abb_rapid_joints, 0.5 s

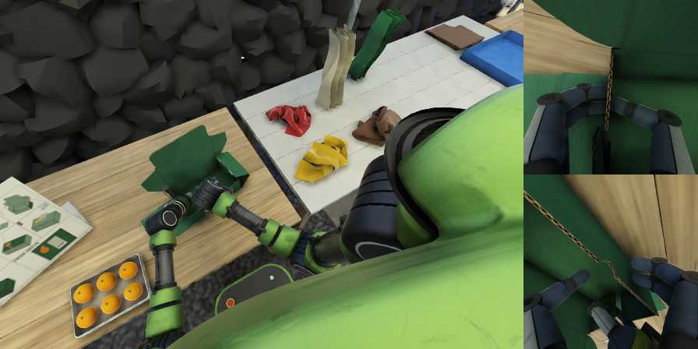R joints -32 0 100 -29 -67 -120, 491 -11 851, 10 16 -98, -93 36 -3, 54, tips 0 -36 133, 12 34 134, -12 36 134. L joints -13 -5 95 33 -46 85, 568 105 832, 62 13 -78, 19 -98 -2, 0, tips 0 4 125, 12 -10 131, -12 -10 130. Torso joints 680. Base. Head -29 60. Camera 88 -31 1669, 44 -24 -87, -48 -88 0
T_ROB_R: MoveAbsJ [-31.6,-0.2,100.0,-28.9,-67.3,-120.3], vmax, fine, tool0;
T_ROB_R: g_MoveTo 53.7;
T_ROB_R: Set_thumb [0.0,-35.9,133.0];
T_ROB_R: Set_index [11.5,34.3,134.1];
T_ROB_R: Set_middle [-11.5,35.6,134.0];
T_ROB_L: MoveAbsJ [-12.8,-5.2,94.9,32.5,-45.7,84.9], vmax, fine, tool0;
T_ROB_L: g_MoveTo 0.0;
T_ROB_L: Set_thumb [0.0,3.9,125.2];
T_ROB_L: Set_index [11.5,-10.1,131.0];
T_ROB_L: Set_middle [-11.5,-9.9,130.4];
Set_torso [680.3];
Set_base [0.0,0.0,0.0];
Set_head [-28.6,60.3];

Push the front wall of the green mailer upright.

T_ROB_R: MoveAbsJ [-31.5,-0.1,99.9,-28.7,-67.4,-120.4], vmax, fine, tool0;
T_ROB_R: g_MoveTo 52.4;
T_ROB_R: Set_thumb [0.0,-35.6,132.9];
T_ROB_R: Set_index [11.5,34.5,134.4];
T_ROB_R: Set_middle [-11.5,32.7,133.1];
T_ROB_L: MoveAbsJ [-15.9,-9.0,90.5,39.8,-26.8,68.2], vmax, fine, tool0;
T_ROB_L: Set_thumb [0.0,-9.6,115.1];
T_ROB_L: Set_index [11.5,6.7,121.0];
T_ROB_L: Set_middle [-11.5,6.6,121.3];
